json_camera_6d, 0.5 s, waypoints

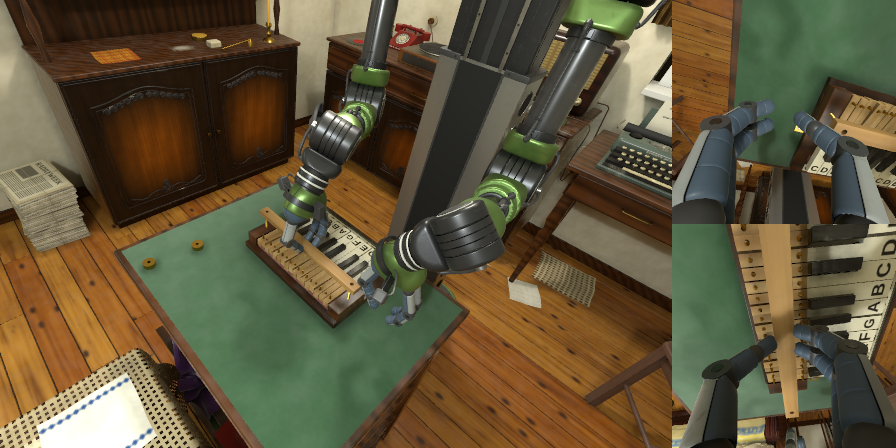R -65 41 736, -6 72 70, 71 -46 53, 15, tips 0 -15 144, 12 17 146, -12 17 146. L 86 149 626, -11 74 66, -82 -44 37, 21, tips 0 20 146, 12 -19 147, -12 -18 146. Base. Camera 1397, 11 -74 -66
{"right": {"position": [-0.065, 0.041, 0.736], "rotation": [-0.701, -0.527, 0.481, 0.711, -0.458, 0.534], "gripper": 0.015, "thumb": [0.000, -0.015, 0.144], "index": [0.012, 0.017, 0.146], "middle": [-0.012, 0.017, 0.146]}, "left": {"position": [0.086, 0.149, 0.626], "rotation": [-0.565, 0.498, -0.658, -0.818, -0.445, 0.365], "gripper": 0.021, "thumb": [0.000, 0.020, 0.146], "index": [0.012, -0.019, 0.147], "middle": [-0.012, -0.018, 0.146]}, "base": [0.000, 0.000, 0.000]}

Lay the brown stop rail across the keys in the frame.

{"right": {"position": [-0.067, 0.050, 0.744], "rotation": [-0.706, -0.522, 0.479, 0.706, -0.458, 0.540], "gripper": 0.001, "thumb": [0.000, 0.011, 0.131], "index": [0.012, -0.007, 0.135], "middle": [-0.012, -0.008, 0.135]}, "left": {"position": [0.086, 0.149, 0.626], "rotation": [-0.565, 0.498, -0.658, -0.818, -0.445, 0.365], "gripper": 0.021, "thumb": [0.000, 0.019, 0.146], "index": [0.012, -0.019, 0.146], "middle": [-0.012, -0.018, 0.146]}, "base": [0.000, 0.000, 0.000]}
